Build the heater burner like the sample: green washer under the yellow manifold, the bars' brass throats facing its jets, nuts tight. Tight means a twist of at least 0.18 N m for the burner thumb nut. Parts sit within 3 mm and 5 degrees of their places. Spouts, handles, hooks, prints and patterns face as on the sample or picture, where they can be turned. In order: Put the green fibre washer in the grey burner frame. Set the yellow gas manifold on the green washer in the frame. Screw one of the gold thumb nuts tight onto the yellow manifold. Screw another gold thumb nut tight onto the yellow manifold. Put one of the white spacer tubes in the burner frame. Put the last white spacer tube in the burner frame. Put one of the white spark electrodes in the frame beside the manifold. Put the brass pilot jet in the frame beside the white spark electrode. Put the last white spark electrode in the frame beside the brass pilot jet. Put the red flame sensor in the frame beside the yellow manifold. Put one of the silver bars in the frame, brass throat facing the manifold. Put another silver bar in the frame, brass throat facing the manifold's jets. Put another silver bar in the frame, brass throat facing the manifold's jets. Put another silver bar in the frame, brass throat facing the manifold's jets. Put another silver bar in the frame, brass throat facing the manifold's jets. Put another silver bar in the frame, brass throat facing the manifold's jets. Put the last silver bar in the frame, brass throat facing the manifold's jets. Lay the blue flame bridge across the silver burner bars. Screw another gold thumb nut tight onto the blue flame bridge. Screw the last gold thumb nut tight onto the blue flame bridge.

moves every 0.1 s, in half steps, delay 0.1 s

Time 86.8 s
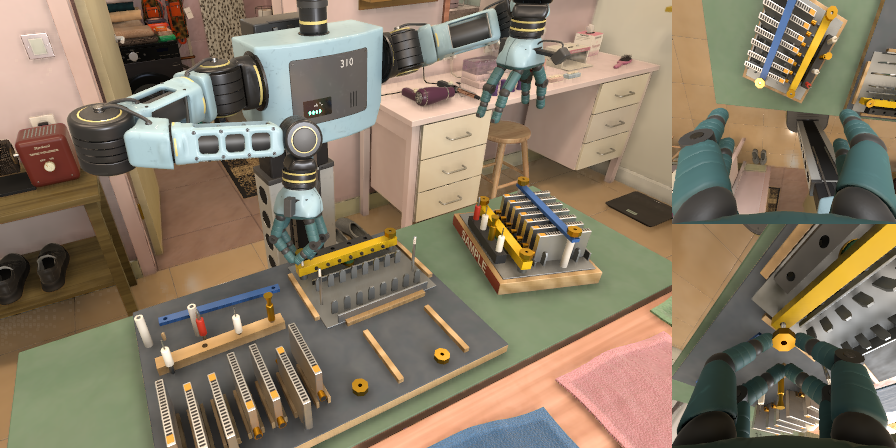C534 R479631416493597475596499471018t519483630i519517631m481507627r481495627e408570414 L586581468500600500415500447112t519566631i519434631m481434631r481566631e606552537

R498514501
R498514501
R500512503
hold
hold
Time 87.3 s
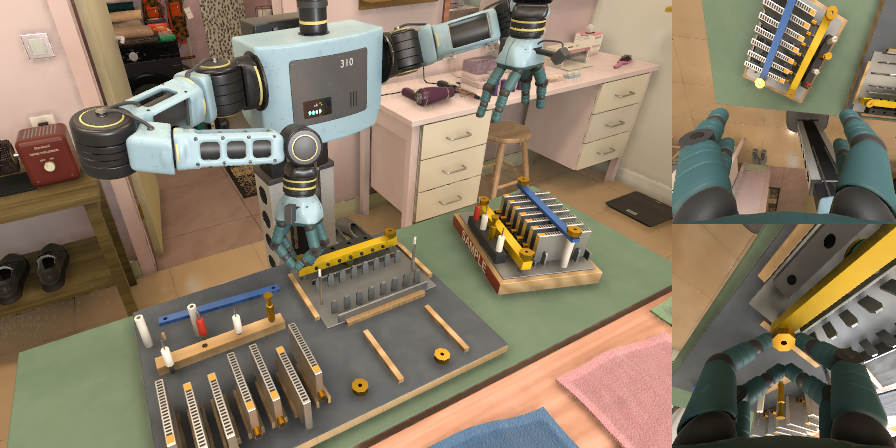C534 R479635416493597475596499471018t519483630i519517631m481507627r481495627e409571414 L586581468500600500415500447112t519566631i519434631m481434631r481566631e606552537

R500502500
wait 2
R495502504502536499500
R491502505506574498500
R488504507508612494500e515502493
R486504512509632492500e507500496
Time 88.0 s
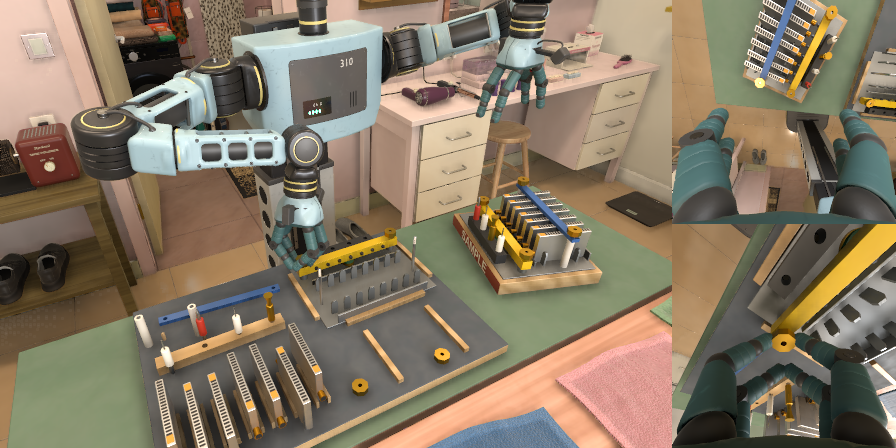C534 R478635416489597480585499447018t518483631i519517631m481507627r481495627e410571413 L586581468500600500415500447112t519566631i519434631m481434631r481566631e606552537

R487504516507642489500
R491502518505646488500
R495504519503646487500
R500504521501646489500
R504504520498646488500
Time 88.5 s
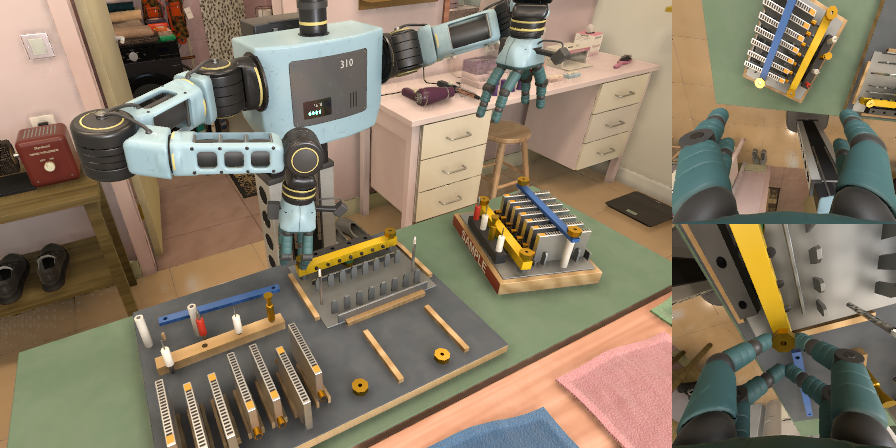C534 R476635420486599500496499400018t518483630i519517631m481507627r481495627e407572415 L586581468500600500415500447112t519566631i519434631m481434631r481566631e606552537

R507502520497646490500e478502514
R513502518496646493500e486496509
R516502516497648497500
R519502510500646500500
R521502506502646499500
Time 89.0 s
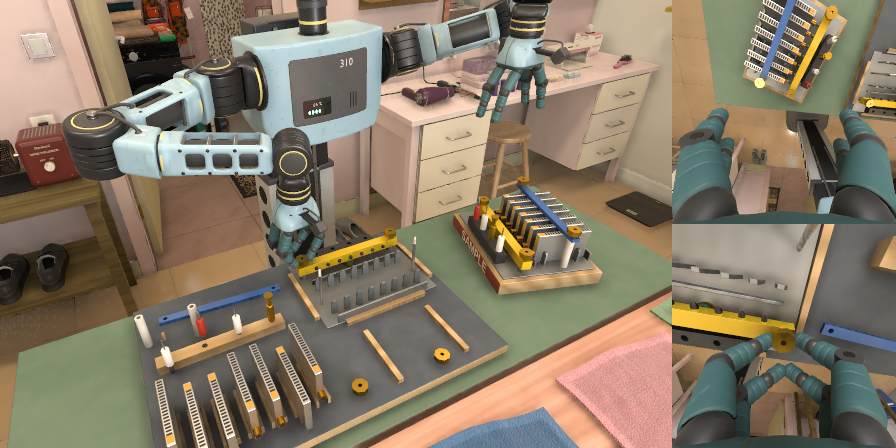C534 R478636424497600507409500458018t518483630i519517631m481507627r481495627e404573416 L586581468500600500415500447112t519566631i519434631m481434631r481566631e606552537

R521502500502646499500
R520502496502646499500
R519500492502646499500
R517502489502646499500e500500500
R513502484500644500500e502500499
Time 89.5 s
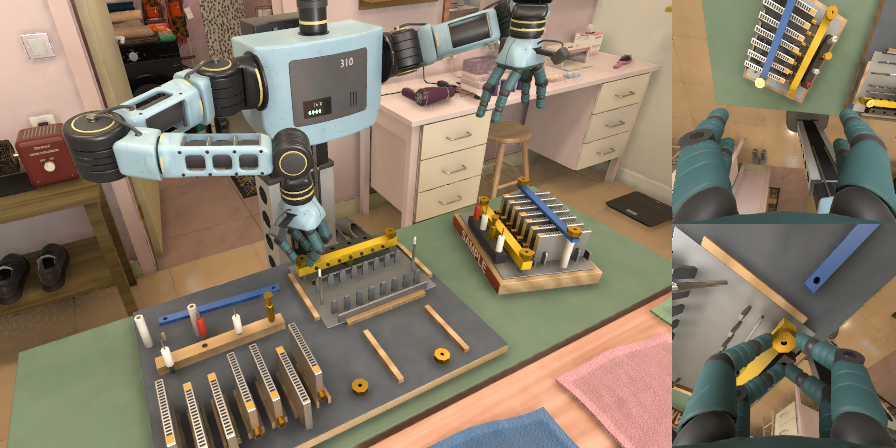C534 R482636424505600507415500553018t518483630i519517631m481507627r481495627e404574417 L586581468500600500415500447112t519566631i519434631m481434631r481566631e606552537

R509500482500644500500e502498499
R505500481500646500500e502500499
R500502482502646499500
R495502481502646499500
R491502484500642500500
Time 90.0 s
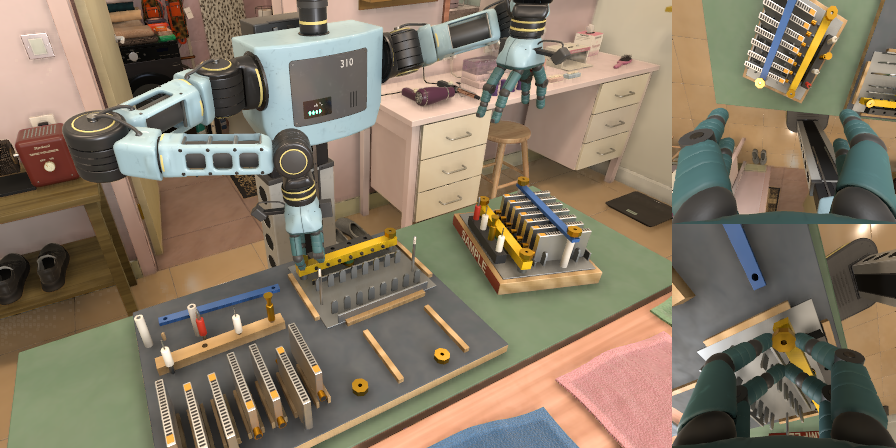C534 R484636419508600499519500598018t519483630i519517631m481507627r481495627e404574417 L586581468500600500415500447112t519566631i519434631m481434631r481566631e606552537

R488500486500632500500
R488500489499616498500t500510497i500484494m500494497r500506497
R491502495499580498500t500503499i500495498m500498499r500502499
R496502498500544500500t500499500i500501500m500501500r500499500
Rt500497500i500503500m500503500r500497500
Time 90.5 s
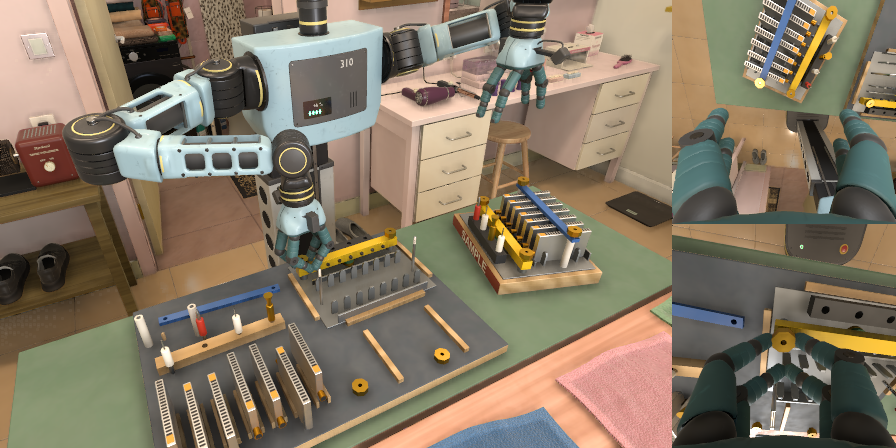C534 R482636416505600493586500551019t518482631i519517631m481507627r481494627e404575417 L586581468500600500415500447112t519566631i519434631m481434631r481566631e606552537

R500500500500506500500t500496500i500505500m500505500r500495500
Rt500495500i500506500m500511502r500488502
Rt500495500i500504500m500511503r500487503
Rt500499500m500510503r500489503
R498500501500492500500r500493502
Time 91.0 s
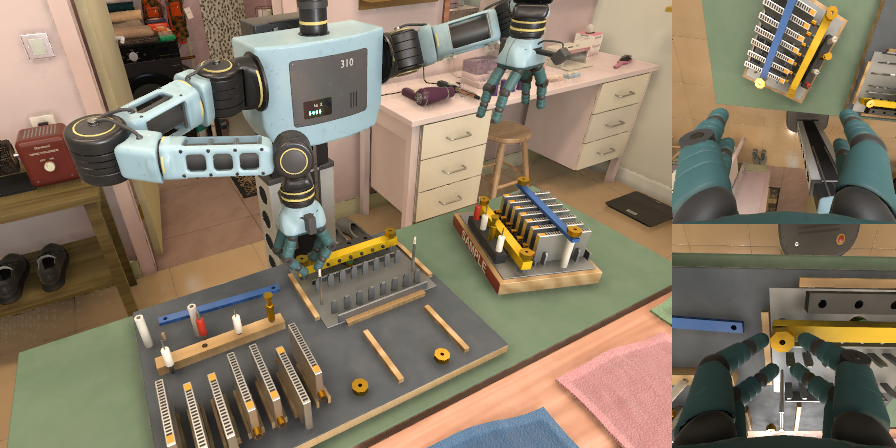C534 R482636416504600493588500547031t518476631i519523631m481516629r481485629e404575417 L586581468500600500415500447112t519566631i519434631m481434631r481566631e606552537

R501498504500462500500m500504501e500494500
R506496508500426500500r500497501
R510494512498392501500
R511498517500370500500
R510500521500360500500m500501500e500494497
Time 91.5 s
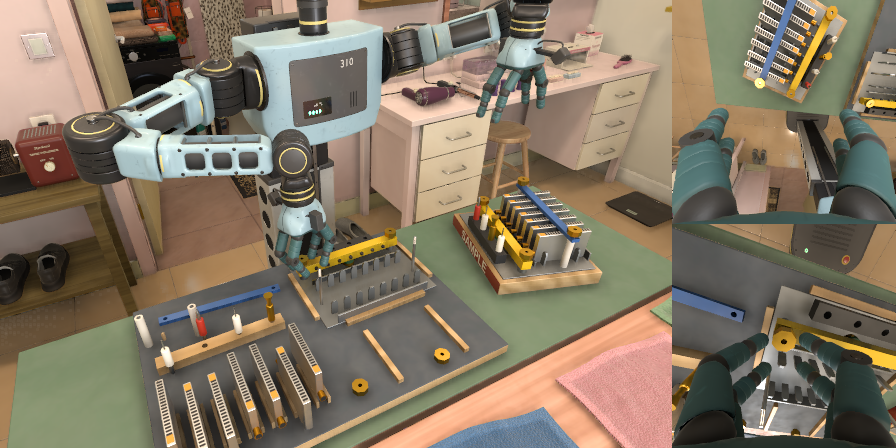C534 R483635417506600495566500575031t518477631i519523631m481522631r481477631e404574417 L586581468500600500415500447112t519566631i519434631m481434631r481566631e606552537

R504500523500356500500
R499498524499356498500
R495498522499356498500
R491500521500356500500
R487500519500354500500
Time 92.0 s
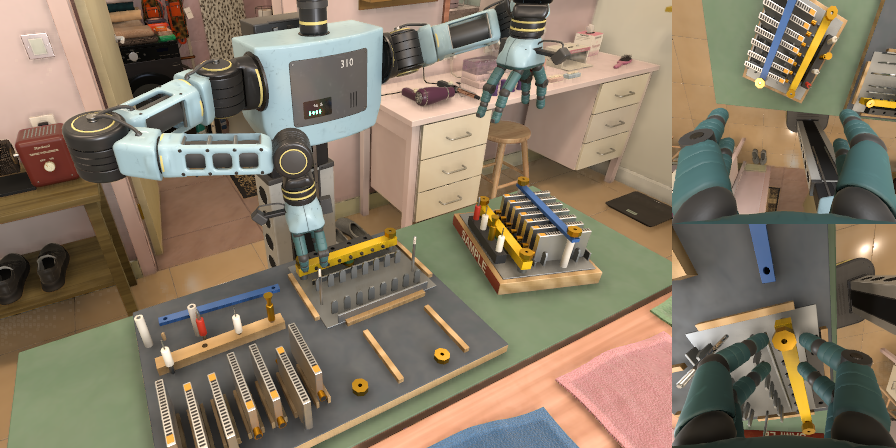C534 R484635421508600503466500594031t518477631i519523631m481523631r481477631e404574417 L586581468500600500415500447112t519566631i519434631m481434631r481566631e606552537

R483500517500354500500e503494497
R482498513499354498500
R478500508497356500500
R477500504498356501500
R477500498500356500500
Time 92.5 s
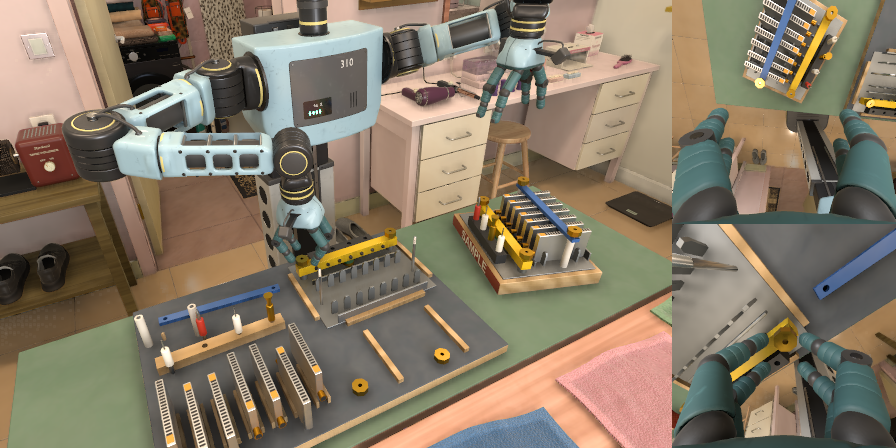C534 R480636424501600508400501502031t518477631i519523631m481523631r481477631e404573416 L586581468500600500415500447112t519566631i519434631m481434631r481566631e606552537

R479498494500354500500
R481498490500354500500e502496499
R484500487498356501500e500492497
R489500483498356501500e505490496
R493500482498356501500
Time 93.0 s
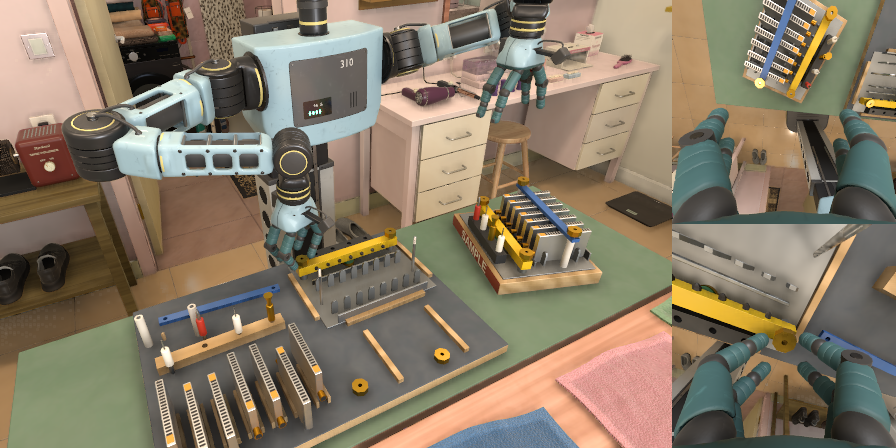C534 R476636422493600504452500412031t518477631i519523631m481523631r481477631e404572416 L586581468500600500415500447112t519566631i519434631m481434631r481566631e606552537

R497498481500354500500
R500498482500354500500
R505498481500356500500
R509500482500358500500
R512500487498368501500
